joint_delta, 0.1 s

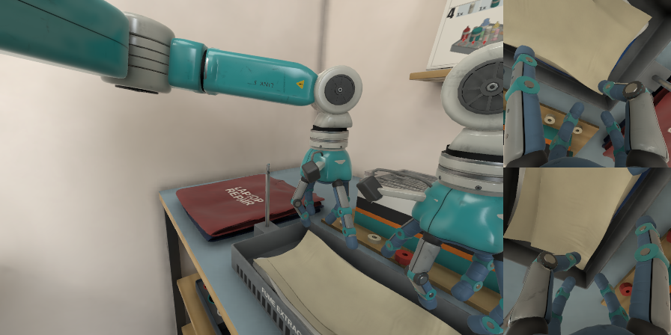R joints 80 14 -72 77 79 -88 114, 446 26 72, 0 1 -100, 79 -61 0, 29, tips 0 -20 123, 78 0 121, 0 23 123, -32 0 123. L joints 78 45 -77 84 -92 81 -163, 517 197 79, -1 0 -100, -80 60 1, 29, tips 0 28 123, 82 0 119, 0 -15 123, -36 0 123. Torso joints 430. Base. Head 39 15. Camera 150 59 272, 75 61 -26, 63 -78 0

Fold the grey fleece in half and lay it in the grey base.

R529516508502530486494501t500500500i500500500m500500500r500500500 L526498511487519526494501t500500500i500500500m500500499r500500500 B500500500
